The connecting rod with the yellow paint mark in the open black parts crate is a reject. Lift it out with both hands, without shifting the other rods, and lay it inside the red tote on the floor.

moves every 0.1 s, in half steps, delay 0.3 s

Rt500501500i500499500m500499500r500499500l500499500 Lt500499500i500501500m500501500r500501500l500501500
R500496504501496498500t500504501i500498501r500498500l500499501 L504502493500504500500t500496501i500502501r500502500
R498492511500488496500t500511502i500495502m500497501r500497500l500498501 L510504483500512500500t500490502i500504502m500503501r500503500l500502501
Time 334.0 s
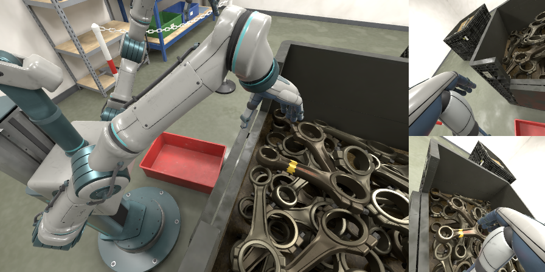C549 R538578328499600500594501535093t515490622i521603619m504605623r487605619l472601598e450579295 L500555436500600500406500465093t515510622i521397619m504395623r487394619l472398598e432579429

R498486515501480491500t500505501i500498501m500498500 L516508470501518498500t500495501i500502501m500502500
R498480520500476488500t501517501i500493502m500495501r500497500l500497501 L517512459502524497500t500486502i500506502m500505501r500503500l500502502
R495474520502474485500t500498498i500499500m500497499r500497500l500499501 L518512450504528498500t500499500i500502501m500501500
R495472525501470482500t500502500i500496501m500499500r500496500l500498502 L517514447502532497500t500487500i500508502m500504500r500503500l500502501
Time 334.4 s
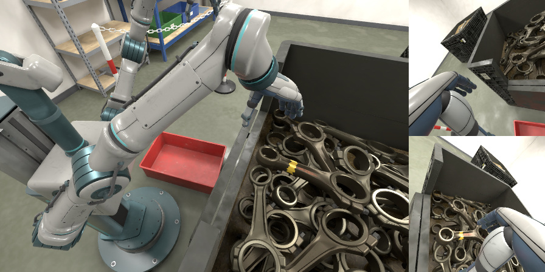C549 R538576330502600500592498540090t515497623i521600620m504603623r488603620l472600599e450580295 L502555433500600500404500471091t515504623i521399620m504397623r488397619l472400599e432580429

R496468523501468479500t500512499i500490502m500494500 L513512443503534495500t500504499i500502501m500499500
R496470526501470479500t500501500i500498501m500499500r500497500l500497502 L512512444503534495500t500491500i500508502m500504500r500503500l500502501e516520512
R496468523501470479500t500510499i500495501m500496500 L508512444502534492500t500506499i500499500m500500499
R497468521499472478500t500493499i500502500m500500499l500499500 L504512446502534492500t500496499i500504501m500502500r500503500l500502501
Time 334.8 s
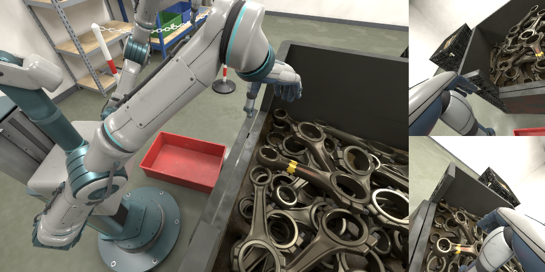C549 R537570335514599502580488559082t515501623i521596621m504600623r488599620l472598601e449578294 L505558422503600502400503492077t515495624i521405622m504401623r488400620l472402600e434582431

R497468521498472476500t500496499i499500500m500501500r500497500l501498501 L498510448504534493500t500506498i500497499m500503499
R498466520499474474500i500501500m500499500r500499500l500499500 L496512449504534493500t500499499i500503500m500501500r500503500l500503501
R497466517499474474500t500499500i500499500r500496500l500497501 L494510448503534490500t500492500i500505501m500504500l500502501
R497468517497476473500t500509500i500494501m500496500r500495500l500496502 L490508450504534489500t500498500i500502500m500502500r500503500l500503501
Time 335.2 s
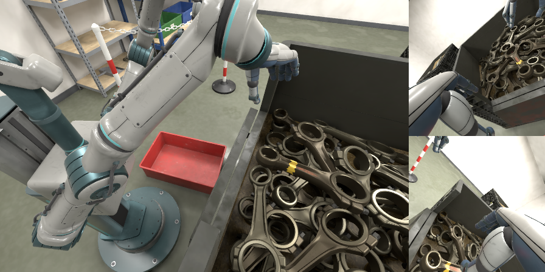C549 R537564340529596506562477575072t515507623i521591622m504596623r488596620l472595602e449578294 L507561410509600504402508518075t515495623i521409622m504402623r488404620l472404601e437586434

R501468514497478470500t500502500i500498501m500496500r500496500l500497501 L487508455504534489500t500502500i500498500m500504500l500502501e510522511
R502466513497478470500t500501500i500498501m500496500r500496500 L484508456505534487500t500505499i500498500m500501500r500501500l500499499
R503466511497480470500t500499500i500499500m500495500r500497500l500498501 L485508459505534487500t500502499i500501500r500502500l500501501
R505470512495482469500t500501500i500498500m500495500r500497500l500497501 L482508459508534486500t500492500i500507501m500502500r500504500l500503501
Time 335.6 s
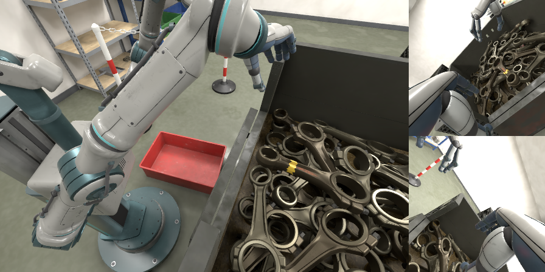C549 R537556344546588511541468585069t515508622i521589623m504594623r488591620l472591603e448577293 L505563399518598504411514543069t515492623i521411623m504406623r488407620l472407603e438589437

R504470509495484469500t500502500i500497500m500495500r500497500l500497501 L480508463508532486500t500498500i500502500m500501500
R505472508494486471500t500503500m500499500r500496500l501496501 L479506464506532485500t501487500i500506501m500505500r500504500l500504501
R509474505492488470500t501515498i500491500m500496499 L480508467507532483500t500501500i500499500m500505500l500499500
R510476503491488469500t500502500i500497500m500495500r500497500 L478508471510532483500t500501500i500501500m500505500r500503500l500499500
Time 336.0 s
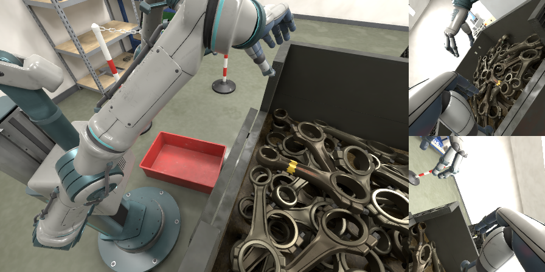C549 R539548347563576516519464591065t515508622i521587623m504589623r488588620l472589604e447577293 L502564390530595504427520565067t515492622i521413623m504407623r488410620l472409604e439594439

R510476499491490469500t500501500i500498500r500497500 L479508473510532483500t499503500i500498500m500501500l500502501
R513478498491492469500i500499500m500499500l500498501 L480508474510532483500t500489499i500505501m500503500
R515482498490494471500t500510499i500493500m500497500 L481510477510530483500t500500499i500499500m500501500l500503501e509520508
R518488497489496472500t500502500i500498500m500498500 L482510480510530483500t501491499i500504500m500504500
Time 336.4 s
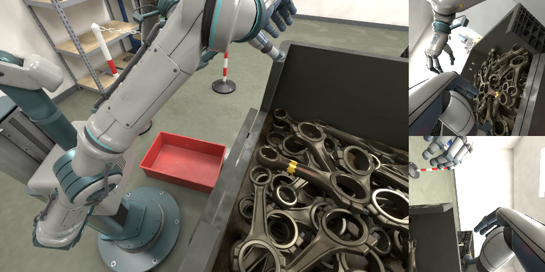C549 R541542348577561519503467595052t515516622i521581623m504584623r488584620l473585605e447576292 L497566383542591502448523582062t515490622i521415623m504413623r488413620l472410604e439597442

R520490493487498471500t500498500i500502500m500499500 L484510484511528481500t500506500i500498499m500501500
R520494493484500472500 L486510485511528481500t500496500i499500500m500503500
R521498492483500474500i500503500 L488510486513528482500t500506501i500498500m500499500
R527504490482502475500 L491510488513528482500t500504500i500499500
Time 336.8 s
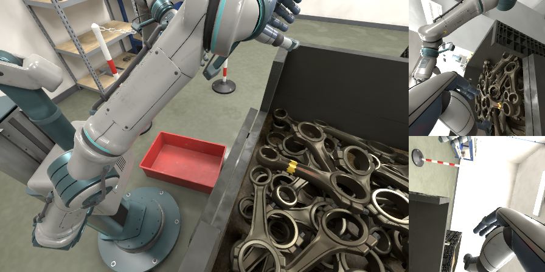C549 R545538347588544518492477597046t515518622i521578623m504581623r488582620l473584606e446575290 L494567378554584497471522593053t515484621i521417623m504415623r488414620l472413605e441602444

R529508487480502474500 L494510490514528480500m500499500
R529512487478504475500 L496512491514528480500
R531518483477506477500 L501512491516528481500
R534524483475506480500 L506514494516528481500
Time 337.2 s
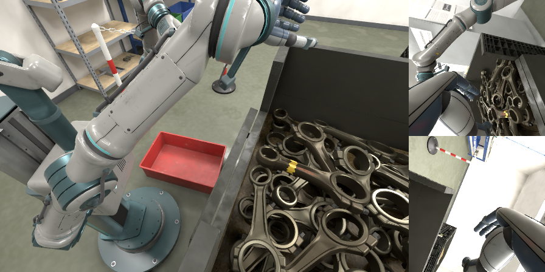C549 R549537345595529513490490599053t515514622i521581623m504582623r488582620l473583606e446575289 L492569375564576493492516598058t515488622i521415623m504415623r488414620l472413605e441605445

R536530482472506481500 L509514496516528481500
R535536484472506481500 L513514498515528483500
R535542481471508483500 L517516499515528483500
R536546479469508486500 L522518499515528483500
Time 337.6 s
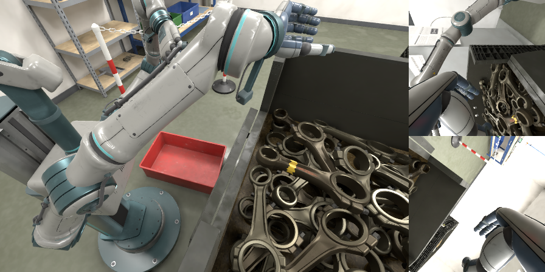C549 R557541341599513505493512599053t515513622i521581623m504582623r488582620l473583606e446575287 L492572373574566486517502598060t515489622i521415623m504415623r488414620l472413605e442608446

R536552479466506487500 L525520501515530483500
R536558479465506489500 L531522502514530485500
R534560478465506489500 L535524500514528488500
R531564479464506490500 L538526499514528488500
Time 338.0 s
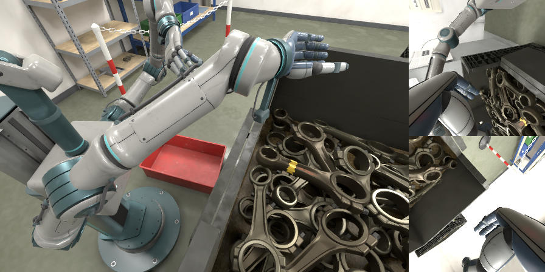C549 R565551336600501499501536593053t515513622i521581623m504582623r488582620l473583606e447575285 L496575373578558476538488592060t515489622i521415623m504415623r488414620l472413605e444610446

R529570478465506493500 L541530501513528487500
R527572479464504495500 L544532500512528488500
R526574480464502495500 L545536499512530488500
R525578478464502495500 L549542496512530488500
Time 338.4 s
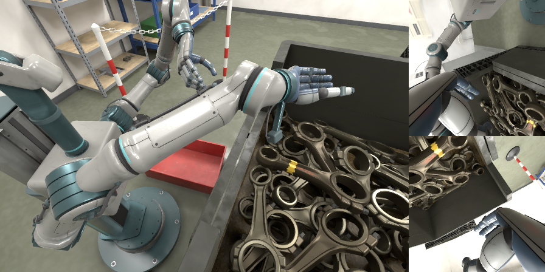C549 R572564331600492495508559580053t515513622i521581623m504582623r488582620l473583606e448576284 L504580372577553464555474579060t515489622i521415623m504415623r488414620l472413605e448612444

R522582478463502496500 L551546496512530491500
R517584480464500497500 L551550496511530493500
R514588480463498499500 L551556493510532492500
R511590481463498499500 L553560489508532491500
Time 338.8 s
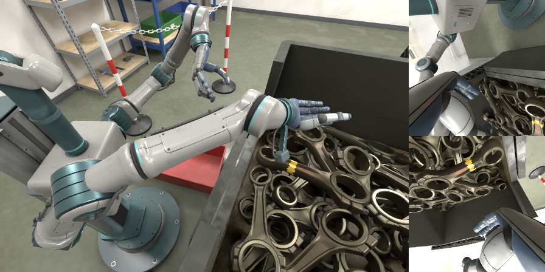C549 R577578327599487497512577563053t515513622i521581623m504582623r488582620l473583606e449577284 L513587371573550453567463565060t515489622i521415623m504415623r488414620l472413605e453615441

R508594482463496499500 L556568489507532492500
R504596481463494499500 L555574486507534492500
R500598481464494502500 L551580481507534492500e539526462
R496598484464492502500 L547586479506534494500e538528460
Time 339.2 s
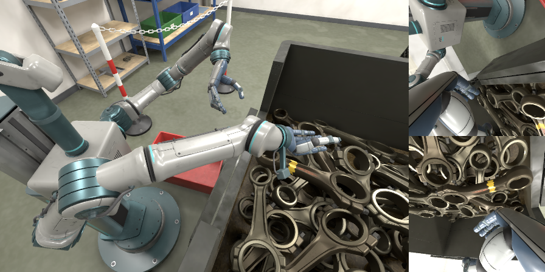C549 R580597323599486502512591540053t515513622i521581623m504582623r488582620l473583606e450578286 L524599369563549440578455544060t515489622i521415623m504415623r488414620l472413605e459618436

R494592487468492502500 L543584479505532496500e533524459
R490584489473492503500 L536578479505530496500e528522461
R489570491478492501500 L527566481503524495500e521520468
R490556494483492501500 L518554485502518497500
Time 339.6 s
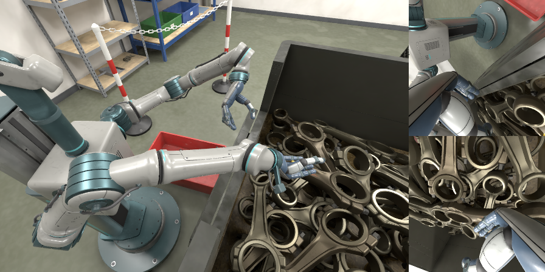C549 R580621319599488512510599511053t515513622i521581623m504582623r488582620l473583606e451579289 L535619364545550426584449517060t515489622i521415623m504415623r488414620l472413605e467624428

R493534496488496500500 L511534490501512498500
R497512498 L505514496
hold
hold
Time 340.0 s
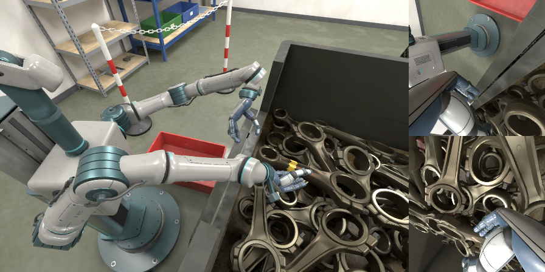C549 R578636317598492520509600497053t515513622i521581623m504582623r488582620l473583606e452581294 L540633360533550420585447502060t515489622i521415623m504415623r488414620l472413605e472628421

R502502501 L500500500501500498500
R507510500 L506506501503500495500
R514520496 L511512502505502491500
R520530493 L516520500508504491500
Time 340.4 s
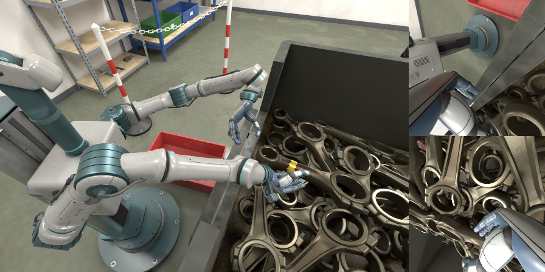C549 R578636317598492519509599496053t515513622i521581623m504582623r488582620l473583606e451581295 L540634360532550420584446500060t515489622i521415623m504415623r488414620l472413605e473628420

R526536492 L521526501510504487500
R530540492 L523530500510504483500
R534540494 L526532499510504483500
R538534502 L527534493510504483500
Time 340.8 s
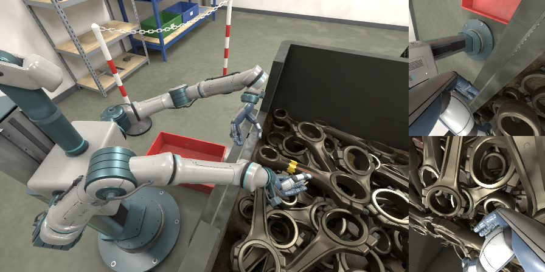C549 R580640317598492519509599496053t515513622i521581623m504582623r488582620l473583606e454584296 L543636360534551421581442497060t515489622i521415623m504415623r488414620l472413605e473629419

R540526507 L527534486511504486500
R535516511 L524530479507502492500
R528508512 L519522476502500497500
R522508511 L513516478
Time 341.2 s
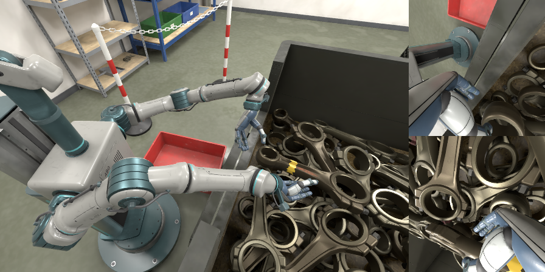C549 R589649316598492519509599496053t515513622i521581623m504582623r488582620l473583606e462592295 L549644359538553424572432489060t515489622i521415623m504415623r488414620l472413605e474631417

R517506507 L507512483
R509502505 L503506490
L501502498
hold
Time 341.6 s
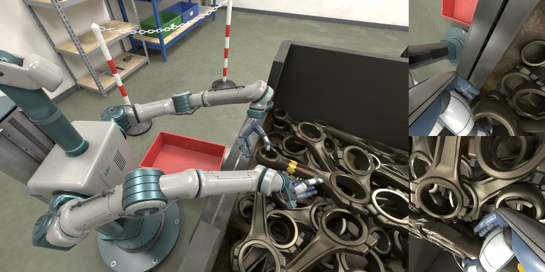C549 R594651318598492519509599496053t515513622i521581623m504581623r488582620l473583606e467600293 L553648355539553424570430487060t515489622i521415623m504415623r488414620l472413605e476633412

hold
R502500501 L501502498
R505500503 L503504495
R510502503 L505506491
R511504504 L505506491
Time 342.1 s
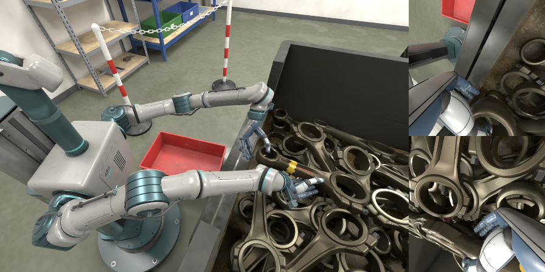C549 R595651319598492519509599496053t515513622i521581623m504582623r488582620l473583606e468602293 L553649354539553425570430487060t515489622i521415623m504415623r488414620l472413605e477633411

R510504506 L505506491
R510502506 L505506491
R510502503 L502506492
R510502503 L503506490
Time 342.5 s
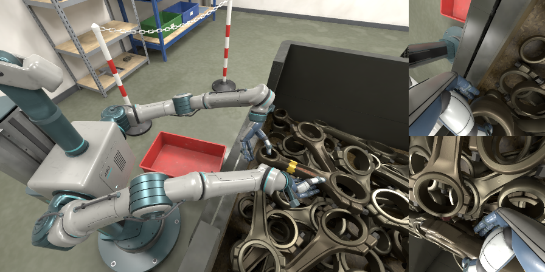C549 R597652319598492519509599496053t515513622i521581623m504582623r488582620l473583606e469605293 L554650353539553425570430487060t515489622i521415623m504415623r488414620l472413605e477633410

R510502506 L505504491
R510502506 L505504491
R509504505 L505506491
R509502505 L505506491
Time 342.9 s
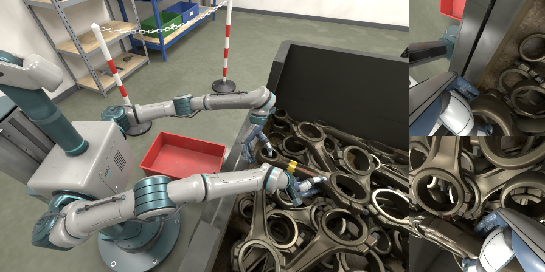C549 R600652321598492519509599496053t515513622i521581623m504582623r488582620l473583606e470608293 L555652350539553425570430487060t515489622i521415623m504415623r488414620l472413605e478634408

R507502504 L503504495
hold
R502500501
hold
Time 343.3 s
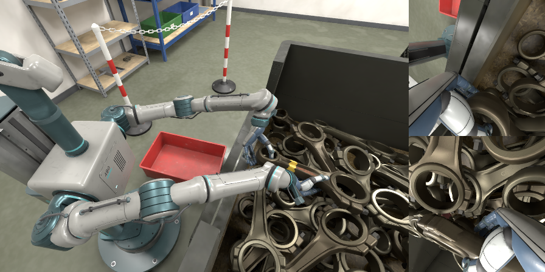C549 R602653322598492520509599496053t515513622i521581623m504582623r488582620l473583606e472613293 L556653349539553425570430487060t515489622i521415623m504415623r488414620l472413605e478634406

hold
hold
Rt500505500i500496500m500495500r500495500l500495501 Lt500496500i500501500m500505500r500505500l500504501
hold
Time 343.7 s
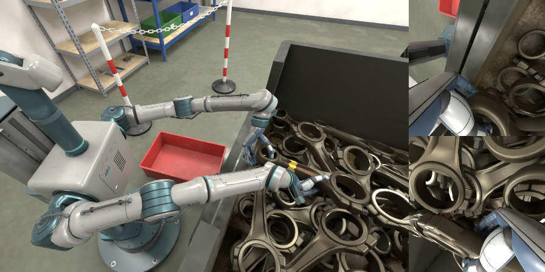C549 R602653322598492520509599496053t515513622i521581623m504582623r488582620l473583606e472614294 L556653348539553425570430487060t515489622i521415623m504415623r488414620l472413605e478634406

Ri500496500m500495500r500495500 Lm500505500r500505500
Ri500495500m500495500r500495500l500498501 Li500501500m500505500r500505500l500502501
Ri500495500m500495500r500495500l500495501 Lt500499500i500502500m500505500r500505500
Rt500496500i500494500m500495500r500495500l500492501 Lt500503500m500505500r500505500l500502500
Ri500499500m500495500r500494500l500495500 Lm500505500r500505500l500504501
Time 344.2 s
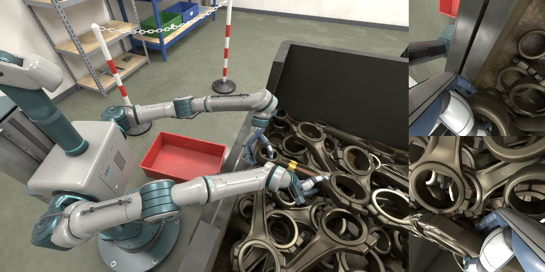C549 R602653322598492520509599496045t515518622i521578623m504577623r488577620l472579607e472614293 L556653349539553425570430487054t515486622i521416623m504420623r488419620l472417606e478634406

Rm500495500r500494500l500496500 Li500501500m500505500r500505500
Rm500495500r500494500l500496500 Lm500505500r500505500
Rm500495500r500494500l500493500 Lm500505500r500506500l500504501
Rm500495500r500494500 Li500501500m500505500l500505501
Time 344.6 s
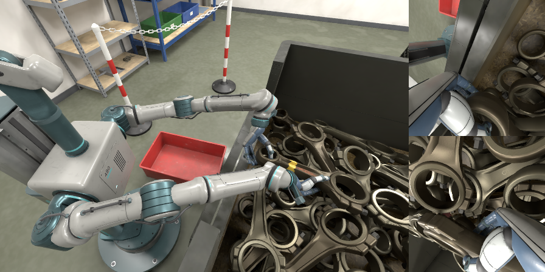C549 R602653322598492520509599496042t515516622i521574623m504571623r488571620l472572608e472614293 L556653349539553425570430487051t515487622i521418623m504426623r488423620l472419606e478634406

Rt500505499i500495499m500499499r500499500l500498500 Lm500505500r500507499l500505501
Rt501520496i500488498m500496498l500499500 Li500496500m500505500r500507499l500505500
Rt503534489i500480496m500492496 L500500496m500505500
R500496500t504539483i499474493m500488495l501498500 Li500496500m500505500r500507499l500504500
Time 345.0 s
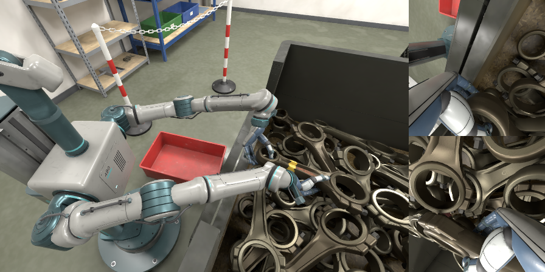C549 R602653322598492520509599496041t515514622i521575623m504566623r488564620l472566608e472614293 L556653349538553425570430487048t515488622i521419623m504432623r488425620l472424608e478634406

R498494499500500500500t504531486r500499499l501499500 Li500496499m500505499l500506500
Rt504532485i499469492m501486496r500494499l500498500 Lm500506500l500506500
Rt505533484i500468491m501485495r500493499l500497500 Lm500505500l500505500
Rm501485495 Lm500504500l500505500
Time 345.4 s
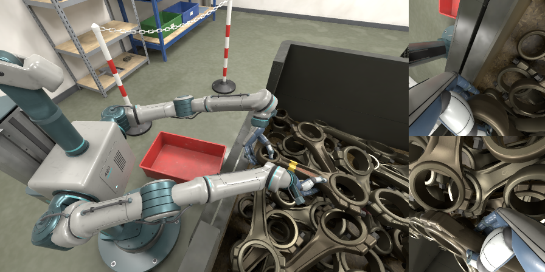C549 R602653322598492520509600496025t516529619i521574623m504564622r488565620l472565608e472614293 L556653349538553425570430486047t515488622i521415623m504438623r488427620l473430608e478634406

Rt504534483r500493498l500497500 Lm500505500l500504500
Rt504535482l500496500 Lt500495500i500502500m500501499l500495500
Lt501481497i500510501m500505497l500493500
Lt502467491i500518500m500509494
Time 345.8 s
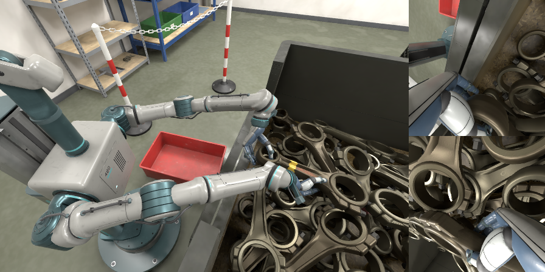C549 R602653322598494520508600495024t516528620i522572623m504563622r488562620l472564608e472614293 L556653349538553424570430486046t515488622i521412623m504444623r488427620l473436608e478634406

R504494498i497470491l500498500 Lt504462485i499523499m500511494
Lt503474489m501511494
Lt503478491i500520494m502521492r500518498l500509500
Ri502479494r501493498 Lt502484496r500522498l500513500
